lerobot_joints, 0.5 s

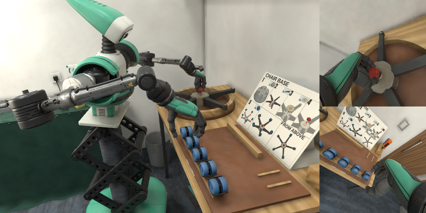R joints 87 111 -67 121 103 -63 -4, 386 -428 263, -1 0 -100, 97 26 -1, 49, tips 15 15 124, 21 79 125, 4 79 125, -13 80 122, -28 81 109. L joints 49 68 -48 120 36 -93 88, 485 337 112, 0 0 -100, -70 -71 0, 33, tips 14 -22 124, 20 -69 126, 4 -71 126, -13 -62 122, -27 -64 109. Torso joints 237. Base. Camera 395 -1041 637, -12 90 -41, 99 9 -9
{"right_j1.pos": 87.2, "right_j2.pos": 111.5, "right_j3.pos": -66.9, "right_j4.pos": 120.9, "right_j5.pos": 103.1, "right_j6.pos": -63.3, "right_j7.pos": -4.5, "right_grip.pos": 51, "right_thumb_x.pos": 15.2, "right_thumb_y.pos": 14.5, "right_thumb_z.pos": 124.3, "right_index_x.pos": 20.7, "right_index_y.pos": 78.5, "right_index_z.pos": 125.4, "right_middle_x.pos": 4.1, "right_middle_y.pos": 78.8, "right_middle_z.pos": 125.1, "right_ring_x.pos": -12.7, "right_ring_y.pos": 79.6, "right_ring_z.pos": 121.9, "right_little_x.pos": -27.8, "right_little_y.pos": 81.1, "right_little_z.pos": 109.2, "left_j1.pos": 48.6, "left_j2.pos": 68.4, "left_j3.pos": -47.7, "left_j4.pos": 120.1, "left_j5.pos": 36.4, "left_j6.pos": -93.1, "left_j7.pos": 87.6, "left_grip.pos": 34, "left_thumb_x.pos": 14.4, "left_thumb_y.pos": -21.8, "left_thumb_z.pos": 124.2, "left_index_x.pos": 20.5, "left_index_y.pos": -69.1, "left_index_z.pos": 125.6, "left_middle_x.pos": 4.1, "left_middle_y.pos": -70.7, "left_middle_z.pos": 125.6, "left_ring_x.pos": -12.7, "left_ring_y.pos": -62.1, "left_ring_z.pos": 121.8, "left_little_x.pos": -27.2, "left_little_y.pos": -63.9, "left_little_z.pos": 108.9, "t1.pos": 237.2, "forward.pos": 0.0, "left.pos": 0.0, "turn_left.pos": 0.0}

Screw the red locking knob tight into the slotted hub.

{"right_j1.pos": 87.2, "right_j2.pos": 111.4, "right_j3.pos": -66.9, "right_j4.pos": 121.0, "right_j5.pos": 103.1, "right_j6.pos": -63.4, "right_j7.pos": -4.4, "right_grip.pos": 52, "right_thumb_x.pos": 15.3, "right_thumb_y.pos": 14.7, "right_thumb_z.pos": 124.2, "right_index_x.pos": 20.6, "right_index_y.pos": 78.5, "right_index_z.pos": 125.4, "right_middle_x.pos": 4.1, "right_middle_y.pos": 78.9, "right_middle_z.pos": 125.1, "right_ring_x.pos": -12.6, "right_ring_y.pos": 79.7, "right_ring_z.pos": 122.0, "right_little_x.pos": -27.8, "right_little_y.pos": 80.8, "right_little_z.pos": 109.2, "left_j1.pos": 45.2, "left_j2.pos": 76.2, "left_j3.pos": -47.0, "left_j4.pos": 122.6, "left_j5.pos": 40.1, "left_j6.pos": -76.8, "left_j7.pos": 74.5, "left_grip.pos": 18, "left_thumb_x.pos": 19.0, "left_thumb_y.pos": -63.8, "left_thumb_z.pos": 107.1, "left_index_x.pos": 20.5, "left_index_y.pos": -41.4, "left_index_z.pos": 115.6, "left_middle_x.pos": 4.8, "left_middle_y.pos": -53.9, "left_middle_z.pos": 119.2, "left_ring_x.pos": -12.6, "left_ring_y.pos": -61.7, "left_ring_z.pos": 121.7, "left_little_x.pos": -27.1, "left_little_y.pos": -63.9, "left_little_z.pos": 109.0, "t1.pos": 237.1, "forward.pos": 0.0, "left.pos": 0.0, "turn_left.pos": 0.0}
